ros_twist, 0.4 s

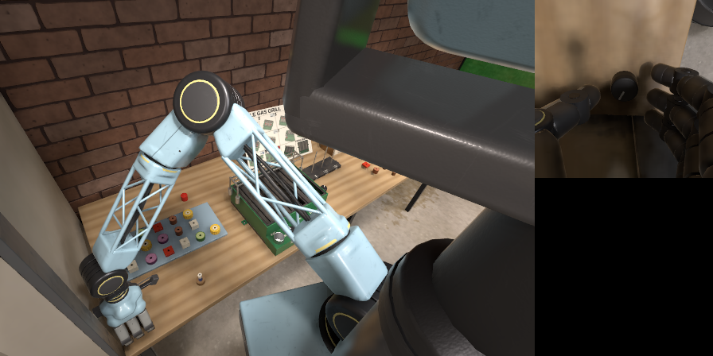R 312 523 45, -1 -1 -100, -93 -36 2, 53, tips 0 -39 176, 30 37 178, 0 37 178, -30 37 178. Base. Camera -72 294 947, 69 -26 -68, -27 -96 9

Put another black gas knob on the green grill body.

twist: {linear: {x: 0.000, y: 0.002, z: -0.048}, angular: {x: 0.01, y: 0.00, z: -0.02}}
gripper: {position: 0.053}
thumb: {thumb_x: 0.000, thumb_y: 0.000, thumb_z: 0.000}
index: {index_x: 0.000, index_y: 0.000, index_z: 0.000}
middle: {middle_x: 0.000, middle_y: 0.000, middle_z: 0.000}
ring: {ring_x: 0.000, ring_y: 0.000, ring_z: 0.000}
cmd_vel: {linear: {x: 0.000, y: 0.000}, angular: {z: 0.000}}
